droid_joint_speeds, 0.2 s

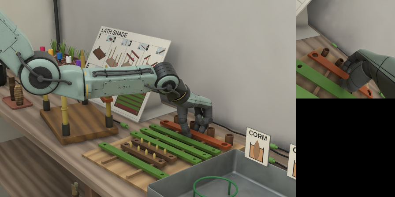R joints 21 31 59 23 -51 -35, 770 -172 35, 12 1 -99, 99 9 12, 30, tips 20 31 148, 31 80 150, 8 80 150, -13 49 80. Torso joints 756. Base. Camera -102 -1101 585, 56 76 -33, 80 -60 -1

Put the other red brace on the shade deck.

[0.00, 0.00, 0.00, 0.00, 0.00, 0.00, 0.80, 0.001, 0.011, 0.000, 0.000, -0.013, 0.000, 0.000, -0.016, 0.000, 0.000, 0.000, 0.000, 0.000, 0.000, 0.000, 0.00]
